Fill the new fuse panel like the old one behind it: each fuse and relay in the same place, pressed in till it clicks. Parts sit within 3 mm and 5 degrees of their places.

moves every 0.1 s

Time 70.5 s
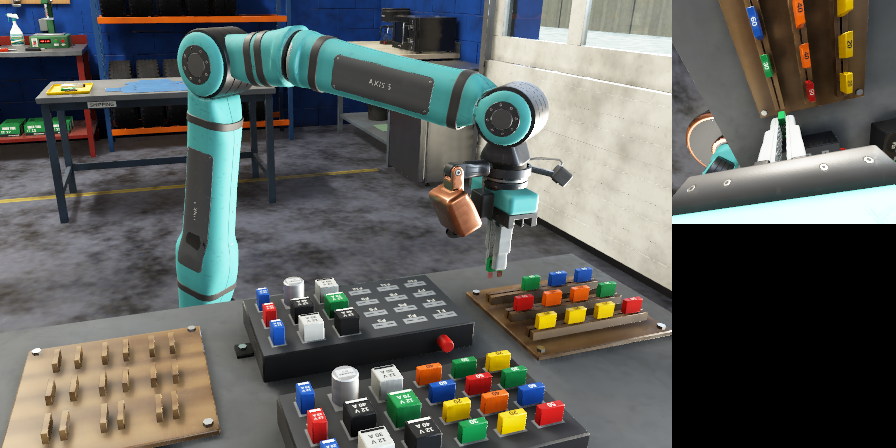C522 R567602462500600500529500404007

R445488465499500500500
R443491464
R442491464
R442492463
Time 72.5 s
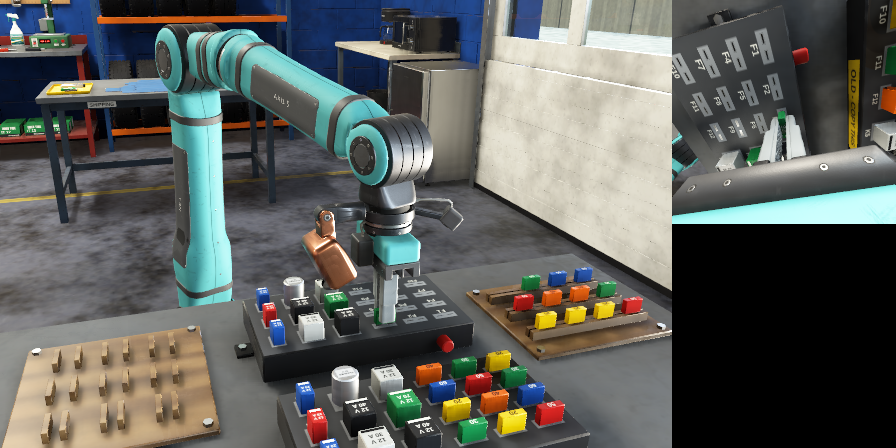C522 R522608432500600499530499404007

hold
hold
R499503501
R499498501
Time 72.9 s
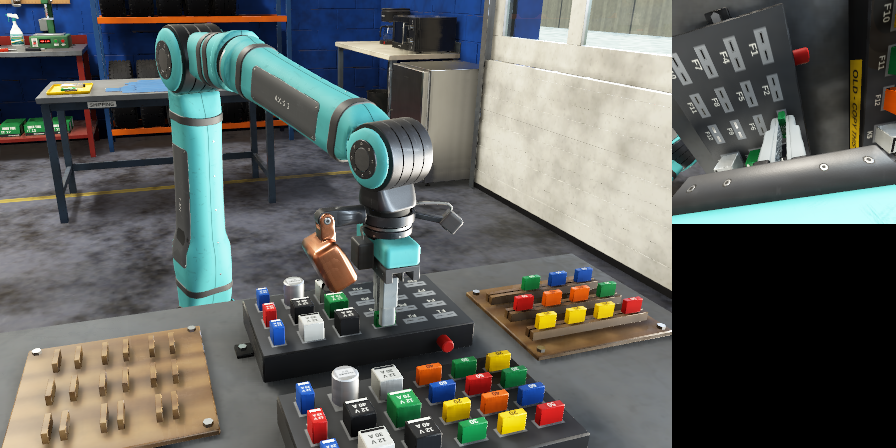C522 R522609432500600499530499404007

R499496501
hold
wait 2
R499497501500500500510
R499498501
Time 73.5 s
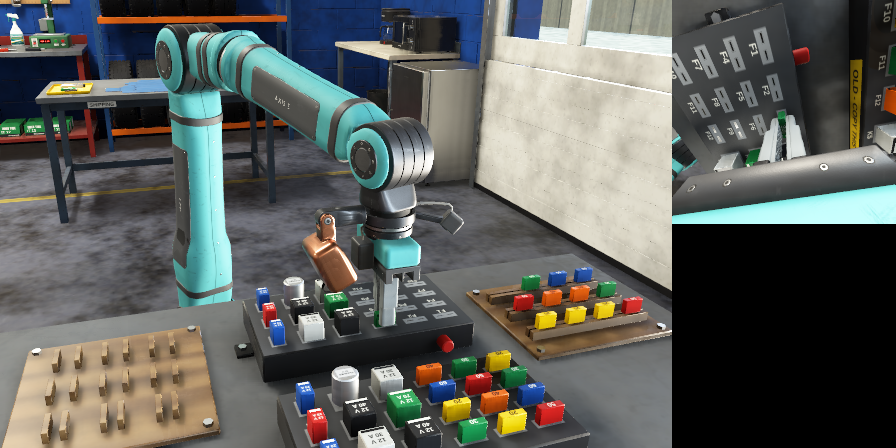C522 R522609432500600500530500404011

hold
R499497500
R500485500
R503472501
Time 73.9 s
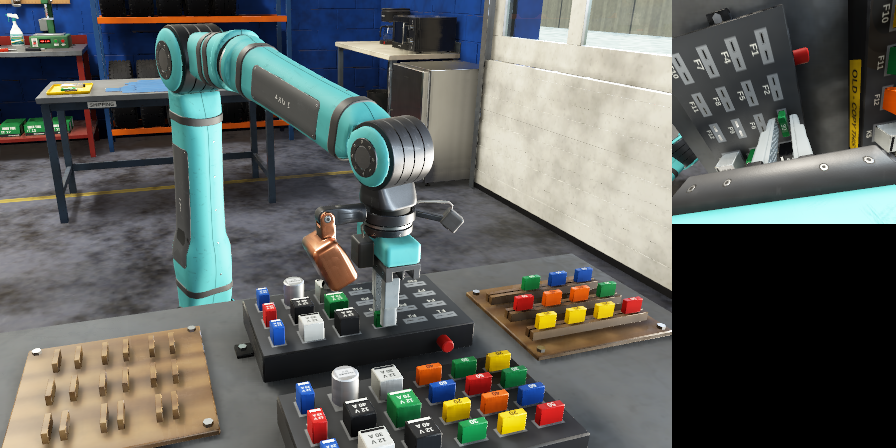C522 R522609432500600500530500404017

R520469503
R538476506
R554488507
R561497508
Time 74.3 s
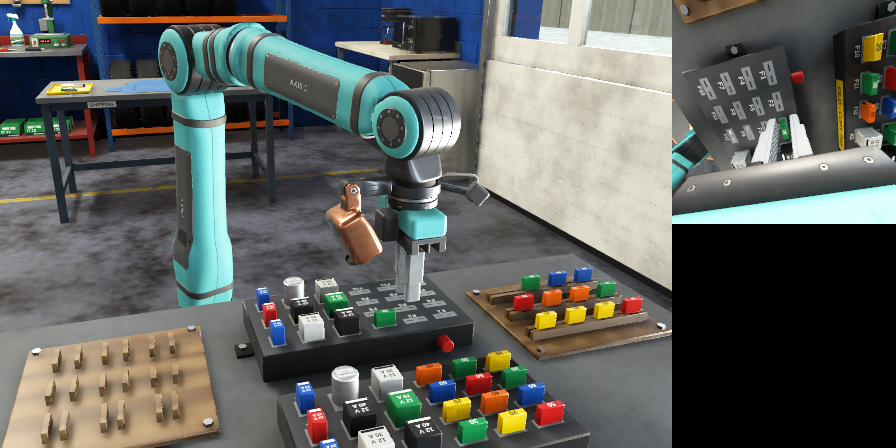C522 R530600433500600500530500404017

R563501509
R563503509
R563504509
R563504509
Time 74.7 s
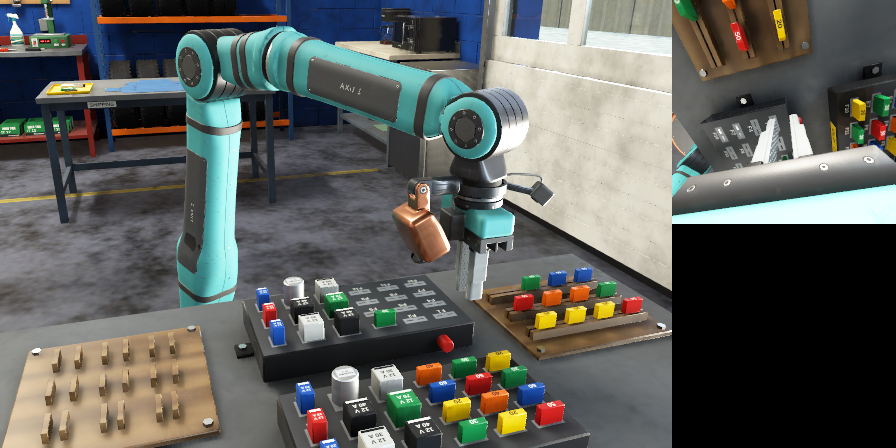C522 R551601436499600500530500404017

R562505508
R560508508
R551516507
R540525506
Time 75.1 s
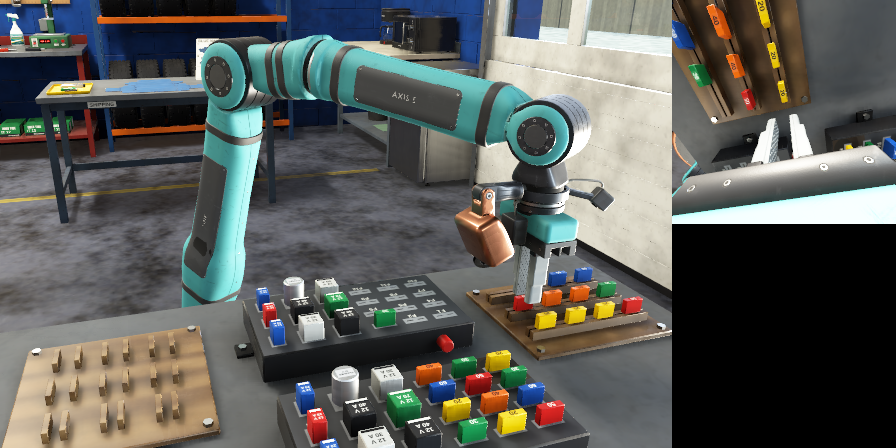C522 R574604438499600500530500404017

R523528504
R510526502
R502517501
hold
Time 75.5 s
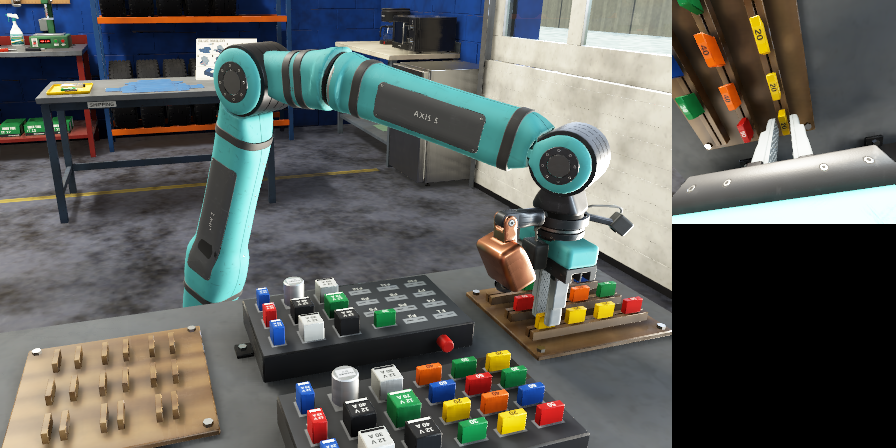C522 R580613439500600500530500404017

R499502501
hold
hold
hold
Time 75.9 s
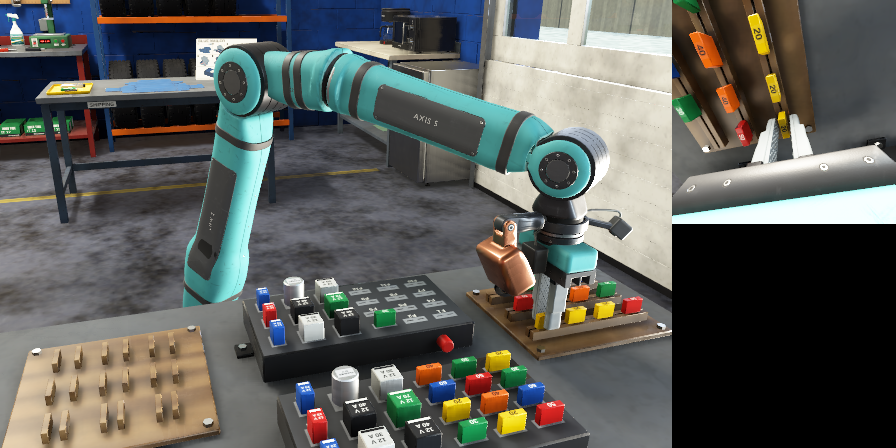C522 R580614439500600500530500404017

R499498501500500500482
hold
hold
hold
R498491500
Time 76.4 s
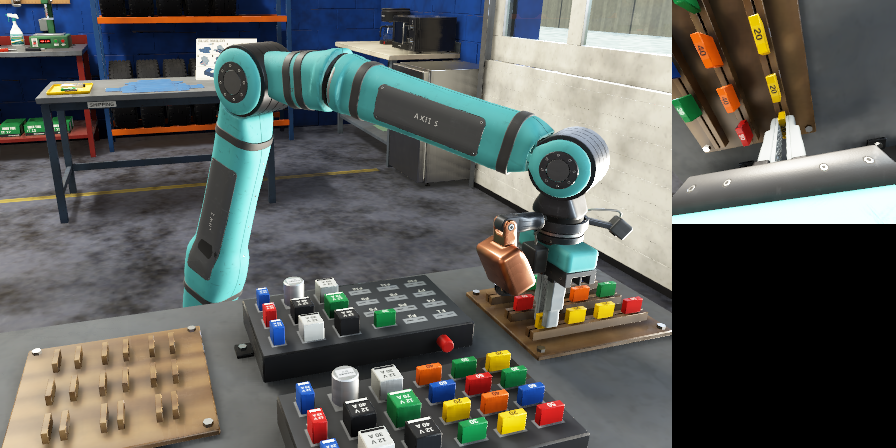C522 R580614439500600500530500404007

R498476500
R490464501
R475460501
R457466502
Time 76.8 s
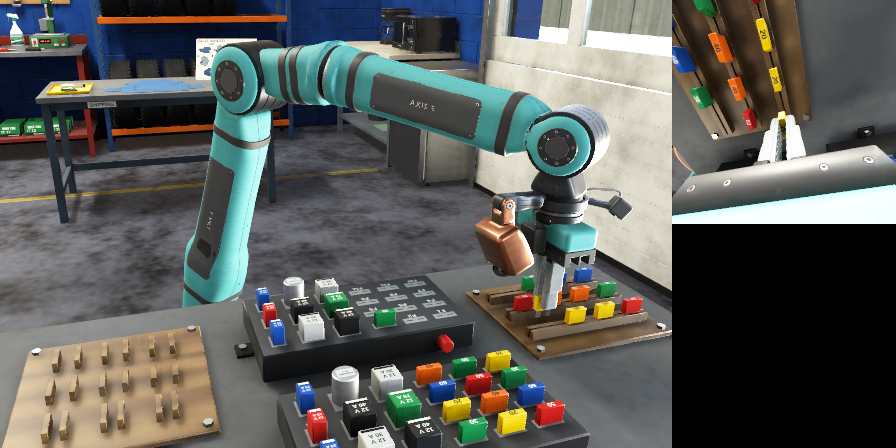C522 R579607439500600500530500404007

R443476502
R435484502
R432489502
R431491502
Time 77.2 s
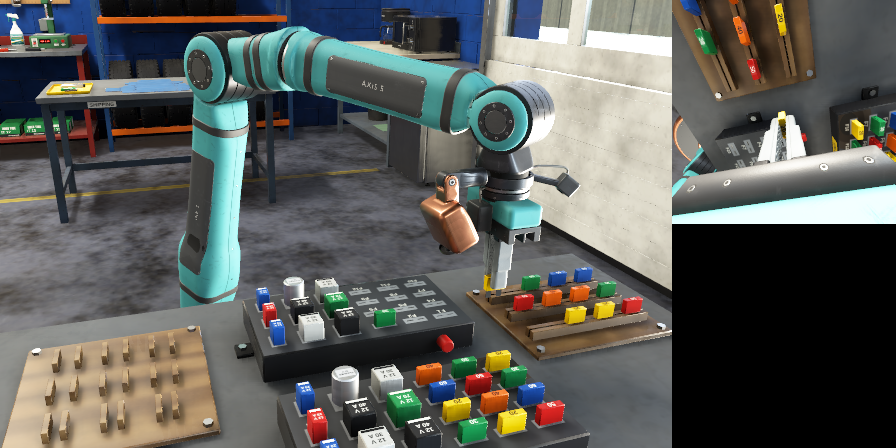C522 R558599439500600500530500404007

R431492502
R431493502
R431494502
R436500502
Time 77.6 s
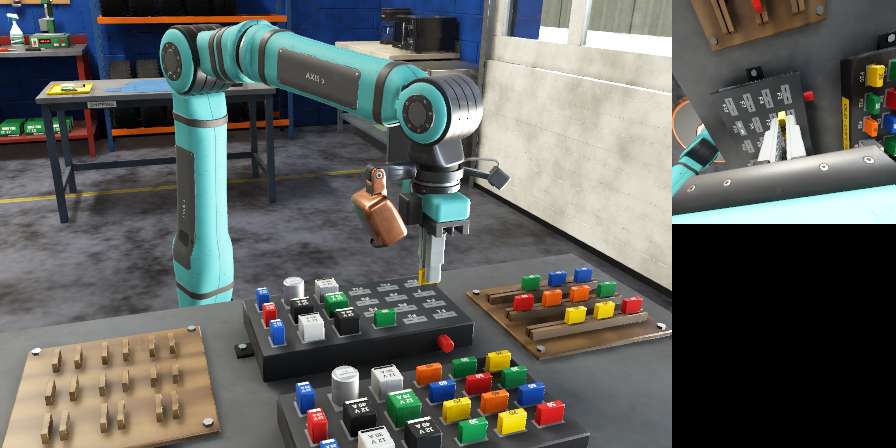C522 R535597440500600500530500404007

R444510502
R460520502
R477525501
R490522501
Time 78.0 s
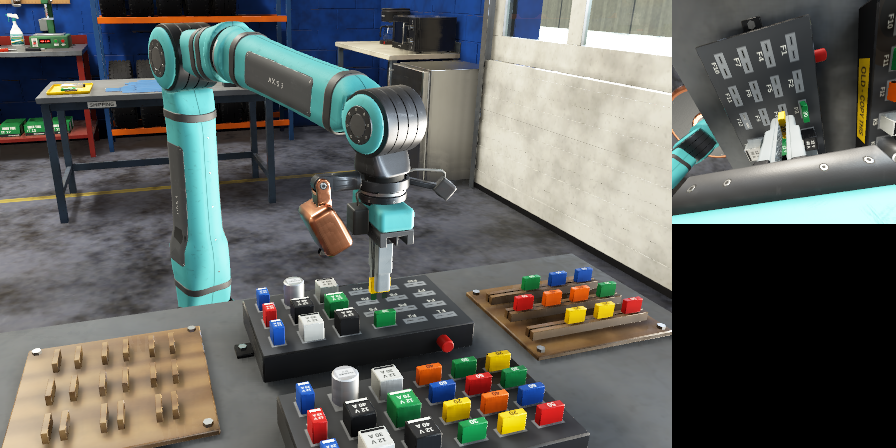C522 R521601440500600500530500404007

hold
R499505501
hold
hold
R500500501
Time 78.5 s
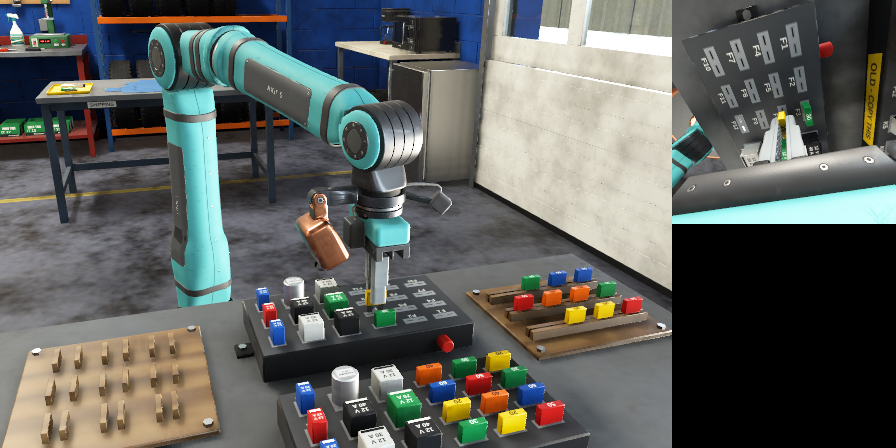C522 R519605440500600500530500404007

hold
R500503501
R499505501
R499510501
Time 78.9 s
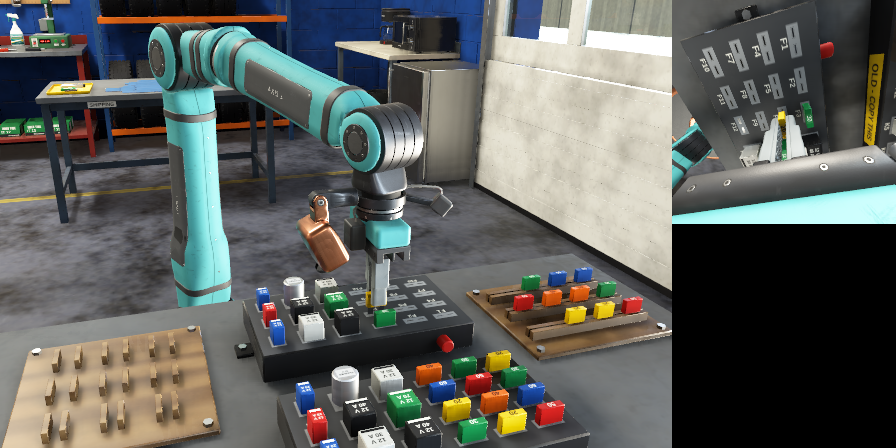C522 R520606441500600500530500404007

R499513501
R499515501
R499515501
hold
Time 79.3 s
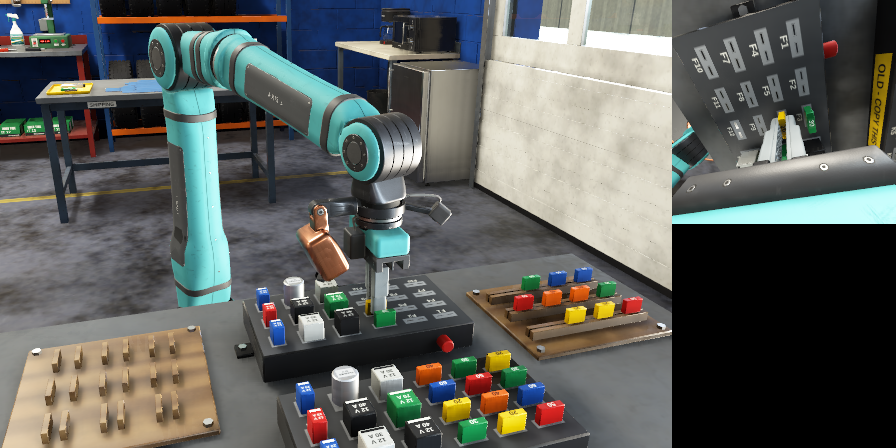C522 R520609441500600500530500405008

R499509500
R499504500
R499498501
R499496501
